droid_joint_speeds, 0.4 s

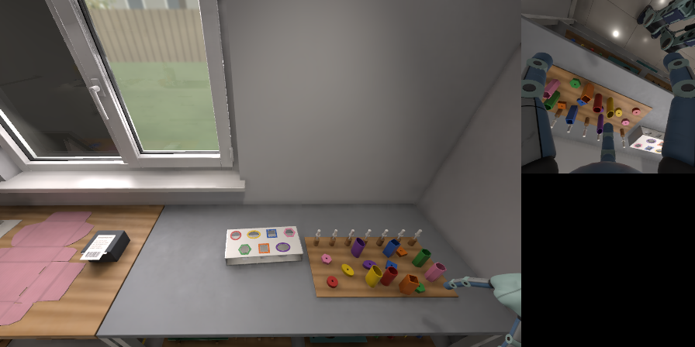R joints 51 14 119 6 45 -145, 258 -317 253, 0 0 -100, 0 100 0, 142, tips 0 -82 147, 71 41 147, -71 41 147. Torso joints 310. Base. Camera 61 212 799, 81 3 -59, 4 -100 0

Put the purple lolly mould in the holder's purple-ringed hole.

[-0.01, 0.02, -0.03, -0.01, 0.01, 0.01, 0.00, 0.000, 0.000, 0.000, 0.000, 0.000, 0.000, 0.000, 0.000, 0.000, 0.000, 0.041, -0.012, 0.035]
